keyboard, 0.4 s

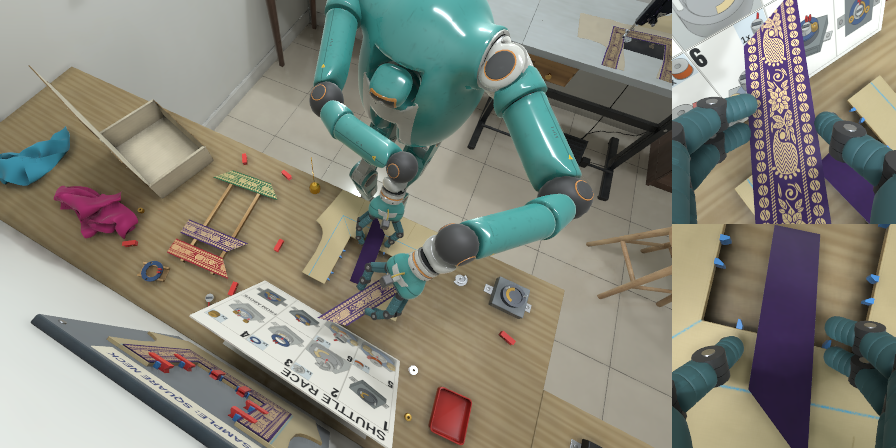R 110 791 309, -18 89 -41, -97 -10 21, 55, tips 0 -37 145, 12 36 147, -12 36 147. L 72 676 127, -59 77 -25, -38 1 92, 41, tips 0 30 145, 12 -26 146, -12 -30 147. Base. Camera 858, 0 91 41, 100 0 0

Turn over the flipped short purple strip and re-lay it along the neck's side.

R> a19 f6 s43 k1 L> x15
